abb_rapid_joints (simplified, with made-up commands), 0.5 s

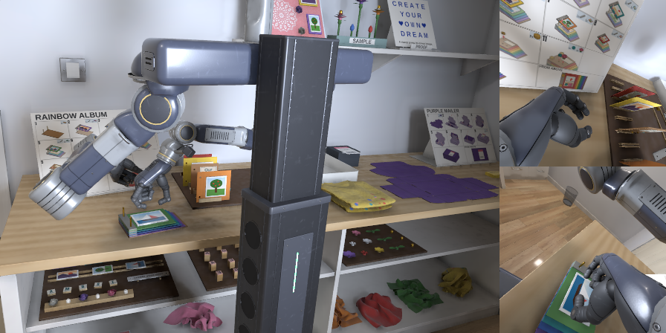R joints 4 54 -84 95 61 -64 -3, 290 155 68, -9 -4 -100, -1 100 -4, 20, tips 17 22 106, 17 71 108, 6 44 74, -10 41 63, -22 40 58. L joints 61 47 -84 86 85 -53 41, 511 100 85, -21 -85 -48, -92 1 39, 18, tips 15 -31 124, 23 -63 125, 7 -64 125, -10 -40 66, -21 -39 60. Torso joints 582. Base. Camera -763 532 556, 79 -53 -30, -54 -84 6
T_ROB_R: MoveAbsJ [4.1,54.3,-84.0,95.4,61.1,-63.6,-2.8], v10, fine, tool0;
T_ROB_R: g_MoveTo 20.3;
T_ROB_R: Set_thumb [17.1,22.1,106.1];
T_ROB_R: Set_index [16.9,71.0,108.1];
T_ROB_R: Set_middle [6.4,43.8,73.7];
T_ROB_R: Set_ring [-9.6,40.8,63.4];
T_ROB_R: Set_little [-21.9,39.6,57.5];
T_ROB_L: MoveAbsJ [60.9,47.2,-84.3,85.9,84.7,-52.5,40.5], v10, fine, tool0;
T_ROB_L: g_MoveTo 17.7;
T_ROB_L: Set_thumb [14.6,-30.7,124.1];
T_ROB_L: Set_index [23.5,-63.3,125.5];
T_ROB_L: Set_middle [6.7,-63.6,125.4];
T_ROB_L: Set_ring [-9.5,-40.2,65.9];
T_ROB_L: Set_little [-21.1,-39.4,59.6];
Set_torso [581.7];
Set_base [0.0,0.0,0.0];

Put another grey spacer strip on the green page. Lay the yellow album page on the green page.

T_ROB_R: MoveAbsJ [38.5,51.6,-101.1,113.9,68.2,-66.4,-23.5], v300, fine, tool0;
T_ROB_R: Set_index [16.8,71.1,108.1];
T_ROB_R: Set_middle [6.4,43.6,73.6];
T_ROB_R: Set_ring [-9.6,40.7,66.0];
T_ROB_R: Set_little [-20.9,39.5,59.2];
T_ROB_L: MoveAbsJ [38.3,39.6,-71.1,69.7,99.7,-38.6,3.5], v300, fine, tool0;
T_ROB_L: g_MoveTo 17.8;
T_ROB_L: Set_thumb [14.6,-30.5,124.2];
T_ROB_L: Set_ring [-9.6,-40.6,65.2];
T_ROB_L: Set_little [-21.6,-38.7,59.3];
Set_base [-0.1,0.0,0.0];
